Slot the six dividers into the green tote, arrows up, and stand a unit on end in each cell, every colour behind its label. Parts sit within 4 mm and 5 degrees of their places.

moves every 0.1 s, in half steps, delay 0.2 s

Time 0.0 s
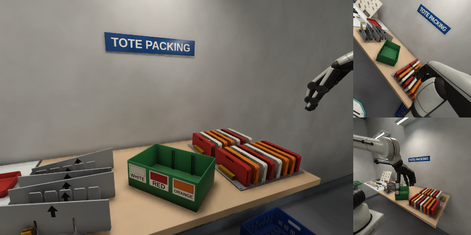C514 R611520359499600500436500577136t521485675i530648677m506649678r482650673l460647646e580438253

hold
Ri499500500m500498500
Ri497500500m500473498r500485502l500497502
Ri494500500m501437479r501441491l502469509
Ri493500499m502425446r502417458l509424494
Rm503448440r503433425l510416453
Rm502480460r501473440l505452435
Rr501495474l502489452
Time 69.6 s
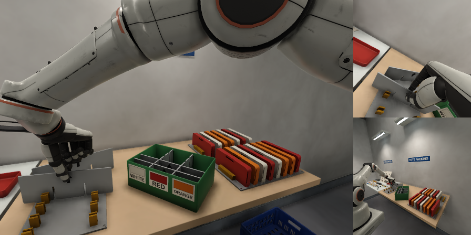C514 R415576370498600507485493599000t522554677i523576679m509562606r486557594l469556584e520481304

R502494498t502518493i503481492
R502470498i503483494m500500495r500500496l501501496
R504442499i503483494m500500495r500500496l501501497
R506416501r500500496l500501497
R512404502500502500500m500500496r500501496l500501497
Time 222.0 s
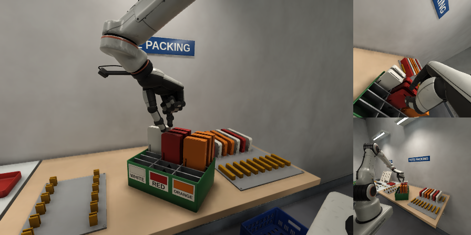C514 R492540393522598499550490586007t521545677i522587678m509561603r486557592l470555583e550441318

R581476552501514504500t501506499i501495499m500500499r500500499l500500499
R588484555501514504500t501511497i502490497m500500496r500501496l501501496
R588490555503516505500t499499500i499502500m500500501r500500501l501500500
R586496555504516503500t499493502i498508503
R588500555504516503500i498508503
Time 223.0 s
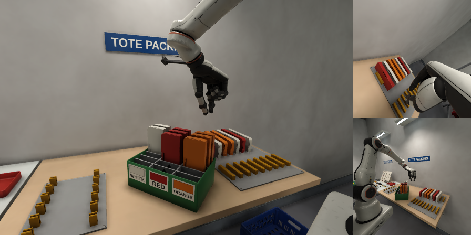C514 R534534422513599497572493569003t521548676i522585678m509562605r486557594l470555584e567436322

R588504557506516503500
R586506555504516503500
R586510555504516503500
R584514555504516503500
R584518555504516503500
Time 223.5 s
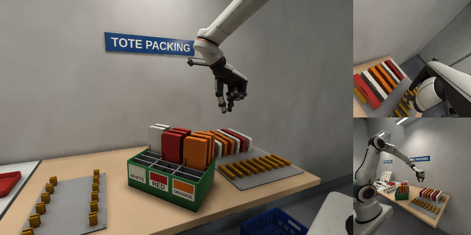C514 R558535437508600497582495557003t521548676i522585678m509562605r486557594l470555584e573437329

R584522555506514503500
R582528554506514503500
R579536552504514503500
R575546549504514503500
R568558544504512503500
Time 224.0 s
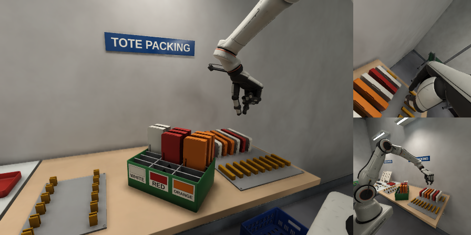C514 R581542453504600498589497545003t521548676i522585678m509562605r486557594l470555584e577442340

R559568536504510503500
R546582528504508501500
R531586519504506501500
R515572509
R504550503
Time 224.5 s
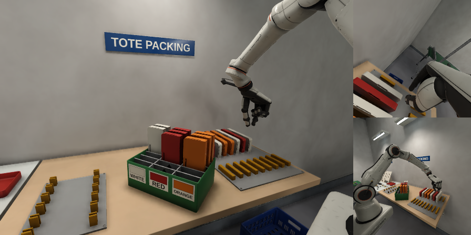C514 R597561464501600499593500536003t521548676i522585678m509562605r486557594l470555584e581451354

R498526498
hold
hold
hold
hold
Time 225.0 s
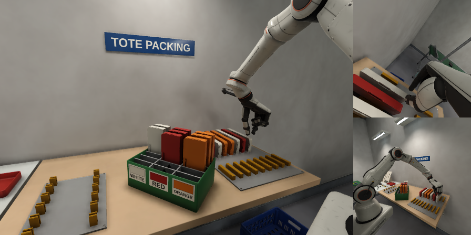C514 R598570465501600500594499535003t521548676i522585678m509562605r486557594l470555584e581456359

hold
R498498498
R496498497
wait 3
R503512496t500496500i500504500
R503526496
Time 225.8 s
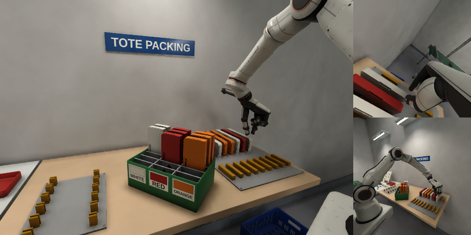C514 R597570465501600500594499535003t521548676i522585678m509562605r486557594l470555584e581456359

R503530496
R503524496502502500500
R503522496
R500518498
R500518498
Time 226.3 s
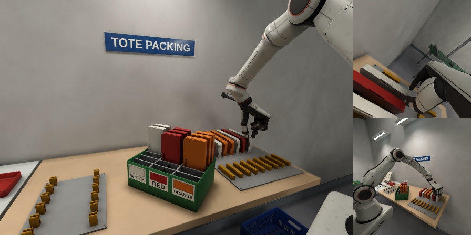C514 R598577465501600500594499535009t521545676i522588678m509562606r486557594l470555584e581458361

R500516498
hold
R500500498
hold
Rt500503500i500497500
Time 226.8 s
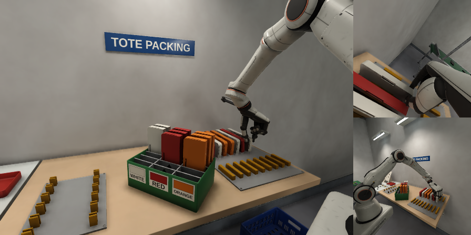C514 R598581465501600501594499534009t521544676i522588678m509562606r486557594l470555584e581460363

Rt500505500i500495500
Rt500505500i500495500
Rt500501499i500498499
Rt501505498i501495498m500500497r500500498l500500498
Rt501506498i501494498m500499495r500500496l501500496
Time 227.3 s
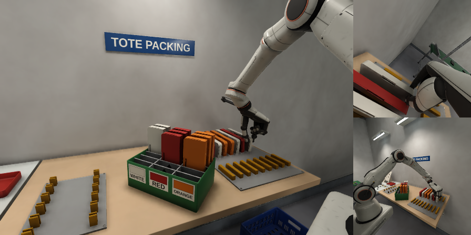C514 R598581465501600501594499535006t521547677i522585679m509562606r486557594l470555584e581460363

Rr500500496l501501496
Rm500500495r500500496l501501496
R500492498m500500495r500500496l501501496
R500468498504500501500m500500496r500501496
R498440502510500504500m500500496r500501496l500501497
